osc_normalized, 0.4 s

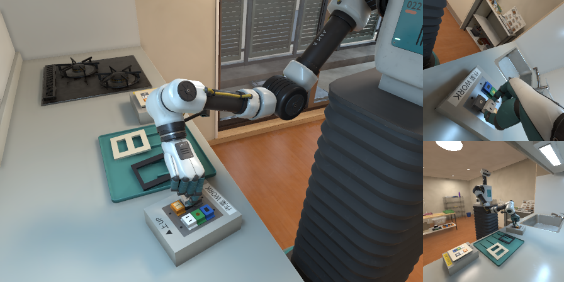R 545 -139 82, 18 2 -98, -10 99 0, 13, tips 18 27 124, 15 65 125, 7 46 62, -10 44 55, -22 42 50. Base. Camera 768 357 616, -42 -71 -57, -86 51 0

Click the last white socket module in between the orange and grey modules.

[0.002, 0.001, 0.008, 0.000, 0.000, 0.000, 1.00, -0.018, -0.043, 0.009, -0.008, 0.033, 0.010, 0.000, -0.007, 0.027, 0.004, -0.006, 0.021, 0.004, -0.009, 0.025, 0.000, 0.000, 0.000]
